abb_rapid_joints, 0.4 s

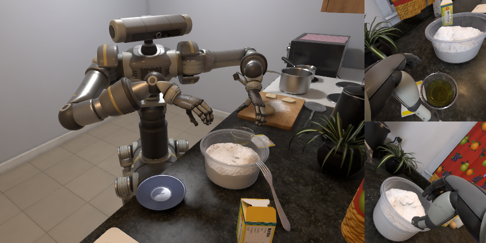R joints 94 21 -66 114 -134 59 -138, 587 140 171, 22 40 -89, 57 69 45, 44, tips 13 11 104, 18 67 105, 3 68 105, -10 68 102, -23 70 92. L joints 114 112 -92 137 82 -49 50, 465 352 100, 10 -41 -91, -97 -24 0, 81, tips 12 23 96, 18 -102 96, 3 -103 97, -11 -104 94, -24 -98 77. Torso joints 187. Camera 1284 -50 551, -87 15 -47, 18 98 -1
T_ROB_R: MoveAbsJ [93.5,20.8,-65.7,114.2,-133.9,58.9,-138.3], vmax, fine, tool0;
T_ROB_R: g_MoveTo 43.9;
T_ROB_R: Set_thumb [12.8,11.2,104.3];
T_ROB_R: Set_index [17.6,67.5,105.1];
T_ROB_R: Set_middle [3.4,67.9,105.0];
T_ROB_R: Set_ring [-10.4,68.0,102.3];
T_ROB_R: Set_little [-23.1,69.6,91.7];
T_ROB_L: MoveAbsJ [114.2,111.5,-92.0,136.6,81.5,-49.2,50.4], vmax, fine, tool0;
T_ROB_L: g_MoveTo 80.6;
T_ROB_L: Set_thumb [12.4,23.2,95.5];
T_ROB_L: Set_index [17.6,-102.2,95.8];
T_ROB_L: Set_middle [3.3,-102.6,96.7];
T_ROB_L: Set_ring [-10.6,-103.6,93.6];
T_ROB_L: Set_little [-23.6,-98.4,77.4];
Set_torso [187.5];

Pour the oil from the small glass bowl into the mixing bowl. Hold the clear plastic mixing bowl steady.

T_ROB_R: MoveAbsJ [90.7,20.5,-70.2,111.9,-137.0,54.7,-143.2], vmax, fine, tool0;
T_ROB_R: g_MoveTo 43.8;
T_ROB_R: Set_thumb [12.1,11.3,104.0];
T_ROB_R: Set_middle [3.4,67.3,104.8];
T_ROB_R: Set_ring [-10.4,67.8,102.3];
T_ROB_L: MoveAbsJ [109.6,106.4,-99.4,136.8,66.7,-41.3,61.1], vmax, fine, tool0;
T_ROB_L: Set_thumb [12.8,23.4,95.1];
T_ROB_L: Set_index [17.6,-102.4,95.4];
T_ROB_L: Set_ring [-10.6,-103.5,93.7];
T_ROB_L: Set_little [-23.8,-99.5,76.2];
